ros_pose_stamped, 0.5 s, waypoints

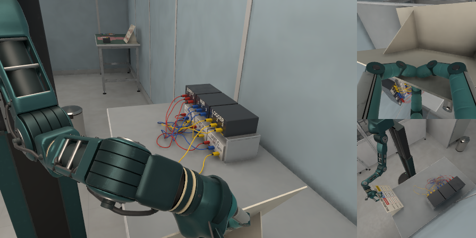R 520 294 237, -19 49 -85, -66 -70 -26, 2, tips 0 -7 136, 6 4 134, -11 7 136. Base. Camera 755 67 596, -78 46 -42, 50 87 3
pose: {position: {x: 0.5204, y: 0.2937, z: 0.2371}, orientation: {x: -0.905, y: 0.325, z: 0.178, w: 0.206}}
gripper: {position: 0.0021}
thumb: {thumb_x: 0.0000, thumb_y: -0.0073, thumb_z: 0.1358}
index: {index_x: 0.0064, index_y: 0.0037, index_z: 0.1343}
middle: {middle_x: -0.0114, middle_y: 0.0066, middle_z: 0.1362}
base: {forward: 0.0000, left: 0.0000, turn_left: 0.000}

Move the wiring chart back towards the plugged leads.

pose: {position: {x: 0.4654, y: 0.2984, z: 0.2632}, orientation: {x: -0.909, y: 0.319, z: 0.165, w: 0.210}}
gripper: {position: 0.0083}
thumb: {thumb_x: 0.0000, thumb_y: 0.0089, thumb_z: 0.1204}
index: {index_x: -0.0121, index_y: -0.0070, index_z: 0.1148}
middle: {middle_x: 0.0126, middle_y: -0.0074, middle_z: 0.1129}
